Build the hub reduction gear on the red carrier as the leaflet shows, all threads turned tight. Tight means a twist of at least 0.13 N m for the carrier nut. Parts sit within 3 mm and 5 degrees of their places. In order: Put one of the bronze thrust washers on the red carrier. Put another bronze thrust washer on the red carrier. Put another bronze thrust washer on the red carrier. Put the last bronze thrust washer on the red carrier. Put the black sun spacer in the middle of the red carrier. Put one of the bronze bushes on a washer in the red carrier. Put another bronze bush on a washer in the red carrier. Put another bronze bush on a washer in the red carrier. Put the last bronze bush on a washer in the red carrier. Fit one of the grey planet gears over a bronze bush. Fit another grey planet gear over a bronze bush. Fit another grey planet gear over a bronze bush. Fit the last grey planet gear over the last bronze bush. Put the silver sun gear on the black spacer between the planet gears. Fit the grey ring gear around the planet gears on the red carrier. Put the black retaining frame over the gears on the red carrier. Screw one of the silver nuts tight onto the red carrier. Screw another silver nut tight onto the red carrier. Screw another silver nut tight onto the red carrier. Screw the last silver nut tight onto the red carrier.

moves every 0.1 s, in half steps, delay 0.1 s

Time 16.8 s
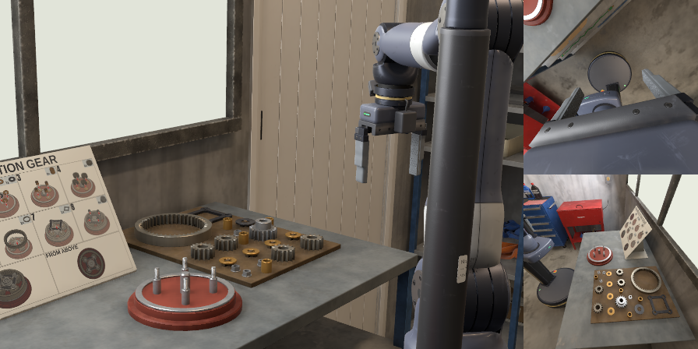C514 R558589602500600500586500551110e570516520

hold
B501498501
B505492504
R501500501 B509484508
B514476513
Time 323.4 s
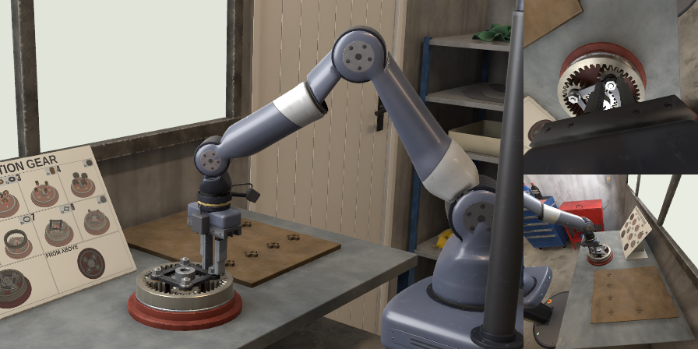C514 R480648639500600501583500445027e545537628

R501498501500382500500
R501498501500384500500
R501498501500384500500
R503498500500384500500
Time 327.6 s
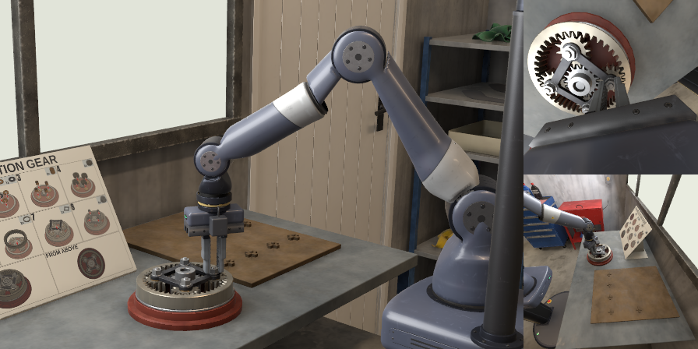C514 R480648638500600501600500508016e545537628

R501498501499614501500
R503498503499614501500
R503498503499614501500
R503498503500614500500
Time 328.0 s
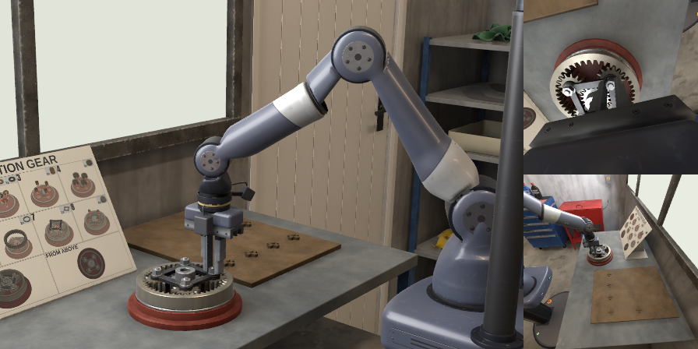C514 R480648639500600500571500430016e545537628

R503498500500616500500
R503498500500606500500
R503498500500566500500
R504498501500524500500
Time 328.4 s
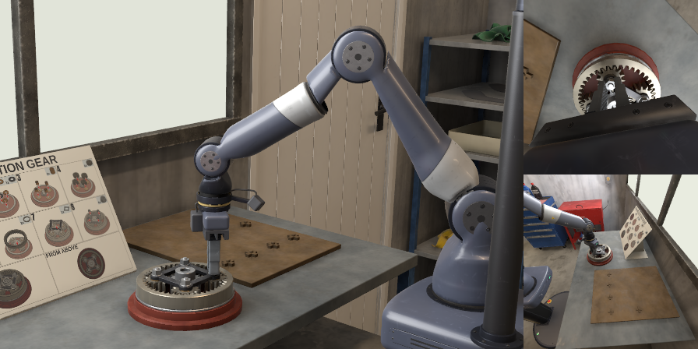C514 R480648639500600500507500400016e545537628

hold
hold
R504498501500490500511
R503498500500476500500
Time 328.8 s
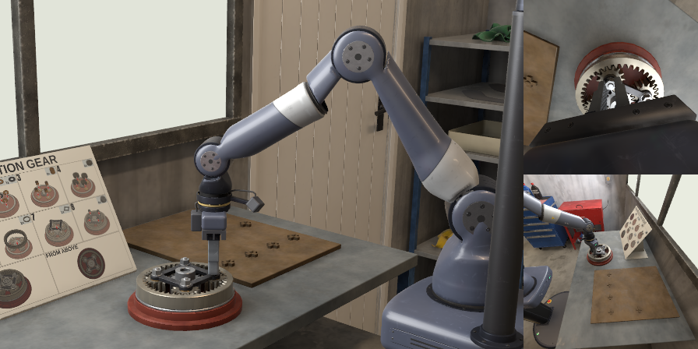C514 R480648639500600500508500400021e545537629

R501498501500458500500
R501498501500438500500
R503498500500412500500
R503498500500394500500
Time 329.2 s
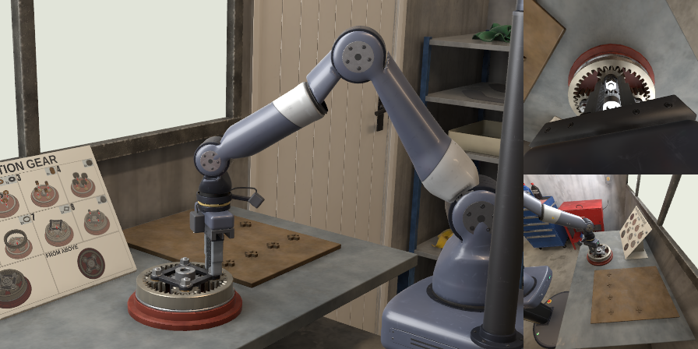C514 R480648639500600500553500415027e545537628

R503498500500386500500
R501498501500384500500
R501498501500382500500
R503500500500382500500
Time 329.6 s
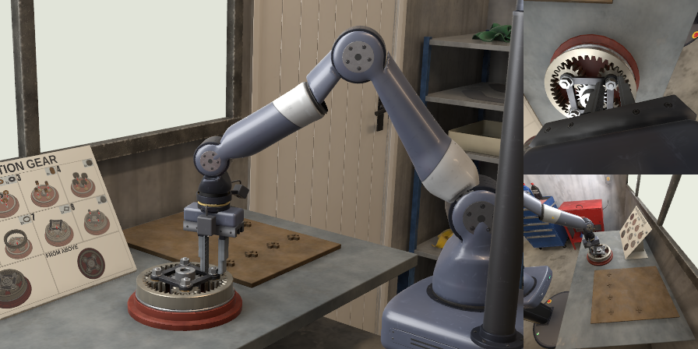C514 R480648639500600500599500486027e545537628

R503500500500382500500
R504498501500384500500
R503498503500386500500
R501498501501384501500
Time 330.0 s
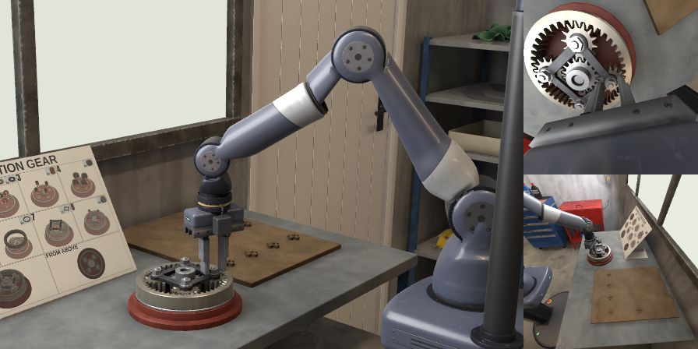C514 R480648639500600501573499568027e545537628

R501498501501384501500
R503498500500384500500
R503498500500382500500
R501498501500384500500
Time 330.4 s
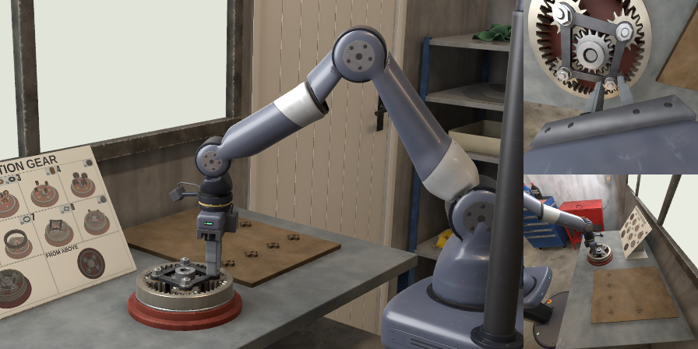C514 R480648639500600501494499600027e546537628

R501498501500384500500
R503500500500384500500
R503498500501382501500
R501498501501382501500
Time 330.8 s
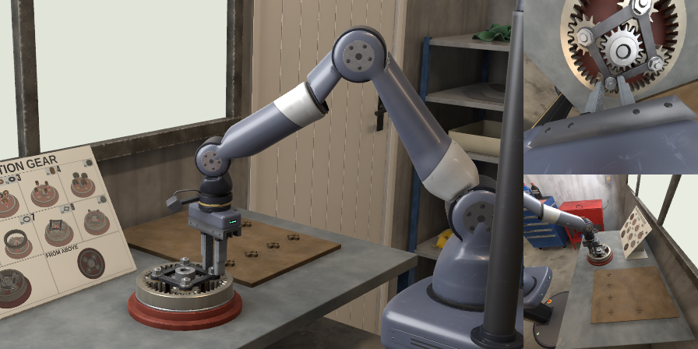C514 R480648639499600500419499558027e546537628

R501498501500382500500
R503500500501382499500
R503498500501382501500
R503498500500392500473
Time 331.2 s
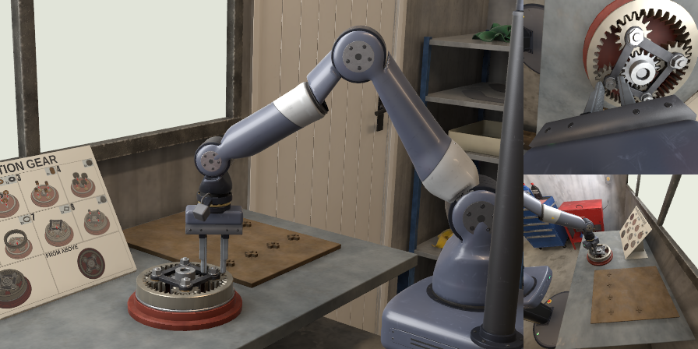C514 R480648639500600500404500474027e545537628

R501498501500432500500
hold
hold
hold
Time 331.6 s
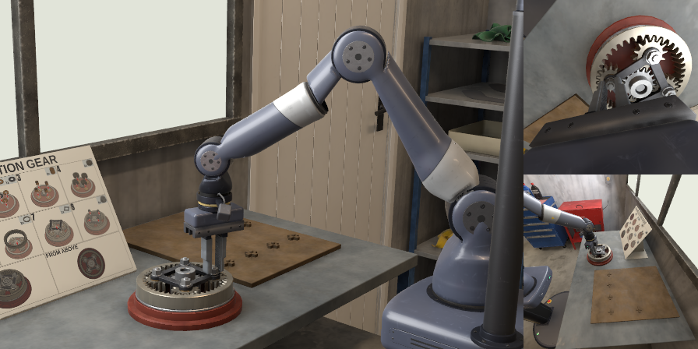C514 R480648639500600500416500446016e545537629

hold
R503498500500548500500
R503498500500596500500
R503498500500612500500
R503498500500612500500
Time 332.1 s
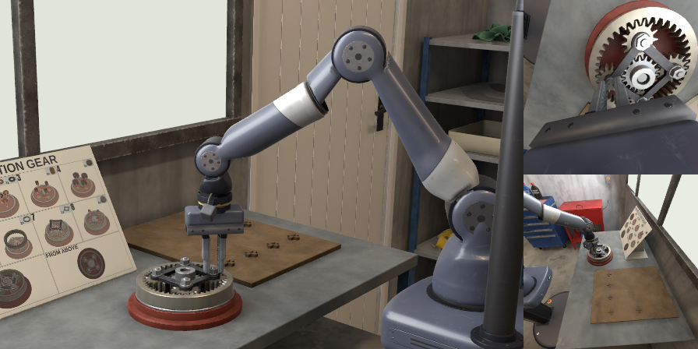C514 R480648639500600500400500500016e545537628

R503498500500614500500
R501498501499612501500
R501498501499612501500
R501498501499614501500
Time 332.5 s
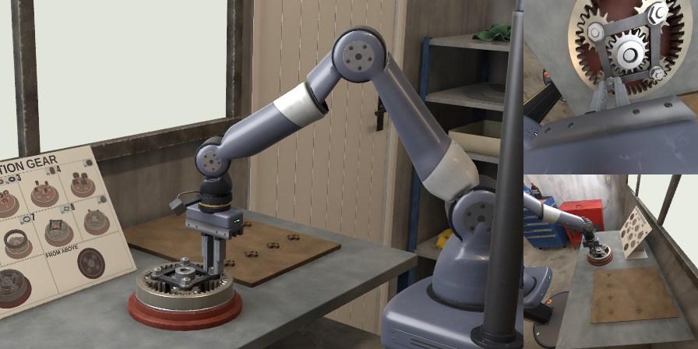C514 R480648639500600501435499576016e545537628

R501498501500610500500
R501498501500612500500
R501498501499612501500
R501498501499612501500
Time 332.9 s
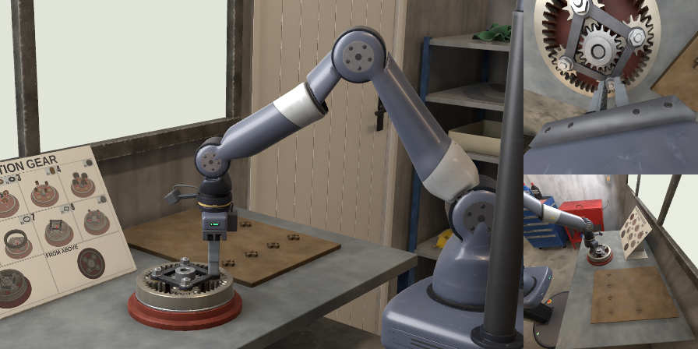C514 R480648639500600501514499599016e545537628

R501498501499612501500
R501498501499612501500
R501498501499612501500
R501498501499612501500
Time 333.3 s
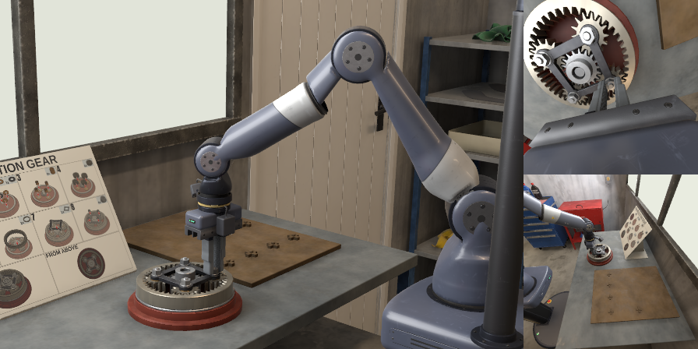C514 R480648639500600501584499554016e545537628

R501498501499612501500
R501498501499610501500
R501498501499594501500
R501498501500576500500
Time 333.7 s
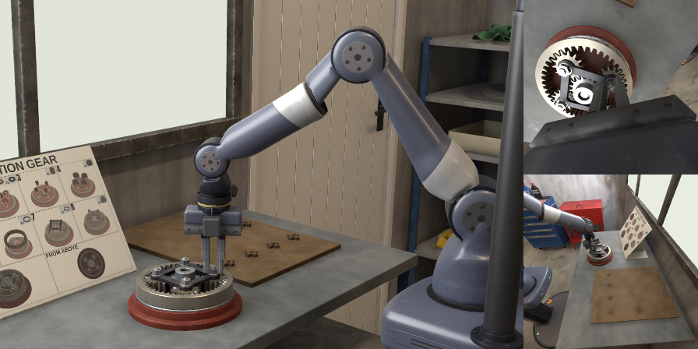C514 R480648639500600500598500479017e545537629

R503498500500562500500
R503498500501550501500
R503498500501530501500
hold
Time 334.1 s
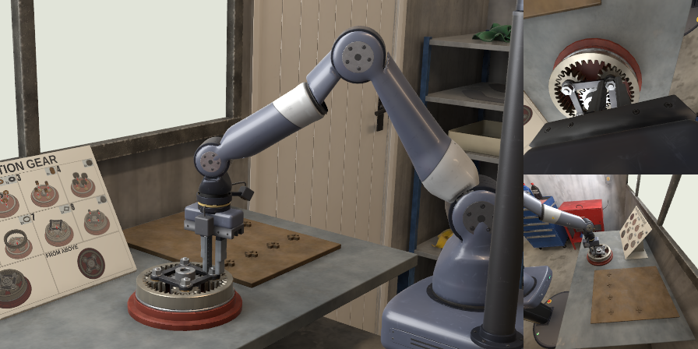C514 R480648639500600501585500447018e545537628

hold
R503498500499502501510
R503498500499502501507
hold
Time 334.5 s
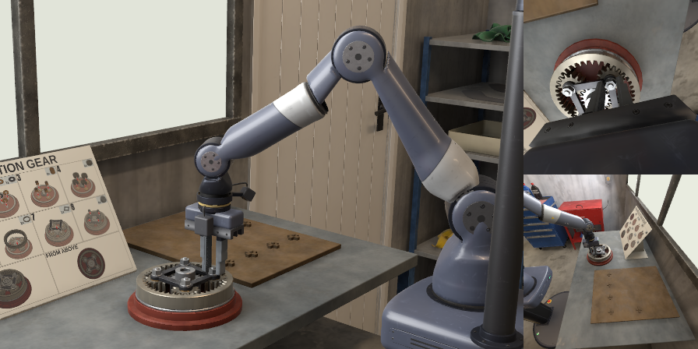C514 R480648639500600500584500446028e545537628

hold
hold
hold
R501482501
R501464501
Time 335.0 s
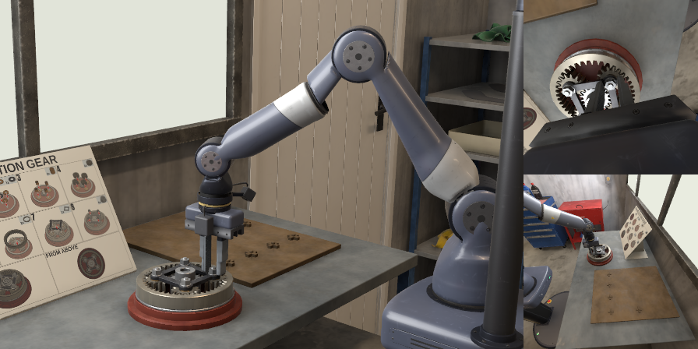C514 R480647639500600500584500446025e546537628

R507444498
R511428494500500500535
R520422486
R529422480
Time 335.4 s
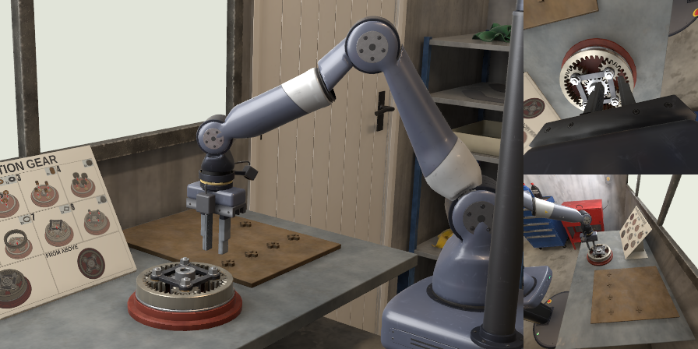C514 R482633637500600500584501446037e554531627

R535428475
R537438474
R530456479
R520474486
